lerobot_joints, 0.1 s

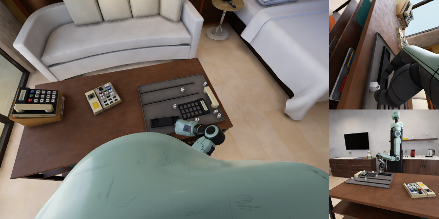R joints 66 -7 115 51 -106 -121, 360 -230 857, 46 -21 -86, 49 87 4, 19, tips 20 29 148, 20 84 150, 8 52 89, -13 48 80. Torso joints 683. Base. Head -20 60. Camera 92 -23 1646, 46 -17 -87, -35 -94 0
{"j1.pos": 66.5, "j2.pos": -6.9, "j3.pos": 115.3, "j4.pos": 50.6, "j5.pos": -105.6, "j6.pos": -121.5, "grip.pos": 17, "thumb_x.pos": 19.7, "thumb_y.pos": 29.4, "thumb_z.pos": 148.3, "index_x.pos": 20.3, "index_y.pos": 83.6, "index_z.pos": 150.0, "middle_x.pos": 7.6, "middle_y.pos": 52.2, "middle_z.pos": 89.1, "ring_x.pos": -13.4, "ring_y.pos": 48.2, "ring_z.pos": 79.7, "t1.pos": 682.8, "forward.pos": 0.0, "left.pos": 0.0, "turn_left.pos": 0.0, "pan.pos": -20.2, "tilt.pos": 60.4}

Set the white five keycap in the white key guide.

{"j1.pos": 65.9, "j2.pos": -6.8, "j3.pos": 113.9, "j4.pos": 50.1, "j5.pos": -104.4, "j6.pos": -122.1, "grip.pos": 17, "thumb_x.pos": 19.7, "thumb_y.pos": 29.4, "thumb_z.pos": 148.3, "index_x.pos": 20.2, "index_y.pos": 83.6, "index_z.pos": 149.9, "middle_x.pos": 7.5, "middle_y.pos": 52.5, "middle_z.pos": 89.4, "ring_x.pos": -13.4, "ring_y.pos": 48.2, "ring_z.pos": 79.8, "t1.pos": 682.8, "forward.pos": 0.0, "left.pos": 0.0, "turn_left.pos": 0.0, "pan.pos": -20.2, "tilt.pos": 60.4}
